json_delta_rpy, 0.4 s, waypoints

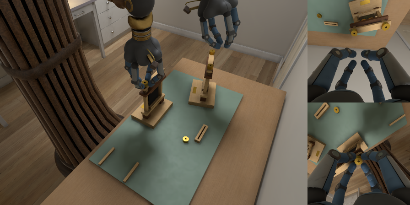R 445 -59 235, 0 0 -100, -100 2 0, 28, tips 0 -24 178, 23 0 178, 0 23 178, -23 0 178. L 673 159 329, 39 -6 -92, -59 75 -29, 26, tips 0 23 178, 23 0 179, 0 -23 179, -23 0 179. Base. Camera 714 -577 720, -29 64 -72, 92 40 -2

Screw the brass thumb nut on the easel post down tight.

{"right": {"position": {"x": 0.1, "y": 0.3, "z": -0.2}, "rotation": {"roll": -0.1, "pitch": 0.1, "yaw": 18.0}, "grip": 0.15, "thumb": {"thumb_x": 0.0, "thumb_y": -1.0, "thumb_z": 1.0}, "index": {"index_x": 2.0, "index_y": 0.0, "index_z": 1.0}, "middle": {"middle_x": 0.2, "middle_y": 2.0, "middle_z": 1.2}, "ring": {"ring_x": -2.1, "ring_y": 0.5, "ring_z": 1.2}}, "left": {"position": {"x": 0.0, "y": 0.4, "z": 0.0}, "grip": 0.14, "thumb": {"thumb_x": 0.0, "thumb_y": 0.5, "thumb_z": -0.1}, "index": {"index_x": 0.2, "index_y": -0.1, "index_z": 0.1}, "middle": {"middle_x": -0.1, "middle_y": -0.2, "middle_z": -0.1}, "ring": {"ring_x": -0.5, "ring_y": 0.2, "ring_z": -0.1}}}
